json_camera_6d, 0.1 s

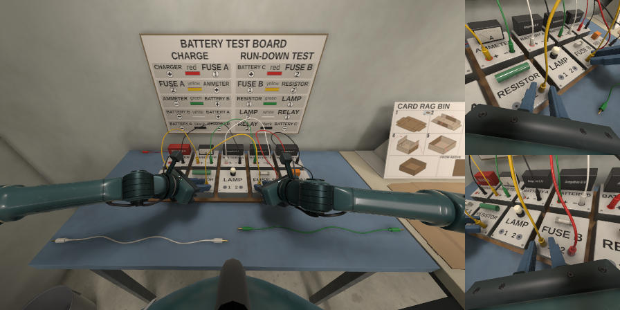R 97 104 522, -38 8 92, 88 -29 38, 24. L -96 101 525, 57 13 81, 70 44 -56, 24. Base. Head 0 38. Camera 470, 0 -79 -62
{"right": {"position": [0.097, 0.104, 0.522], "rotation": [-0.302, -0.953, -0.037, 0.876, -0.293, 0.384], "gripper": 0.024}, "left": {"position": [-0.096, 0.101, 0.525], "rotation": [0.433, -0.888, -0.157, 0.699, 0.440, -0.564], "gripper": 0.024}, "base": [0.000, 0.000, 0.000], "head": [0.002, 0.664]}

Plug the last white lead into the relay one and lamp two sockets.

{"right": {"position": [0.101, 0.101, 0.511], "rotation": [-0.302, -0.953, -0.037, 0.876, -0.293, 0.383], "gripper": 0.024}, "left": {"position": [-0.103, 0.098, 0.515], "rotation": [0.433, -0.888, -0.155, 0.699, 0.439, -0.564], "gripper": 0.024}, "base": [0.000, 0.000, 0.000], "head": [0.001, 0.662]}
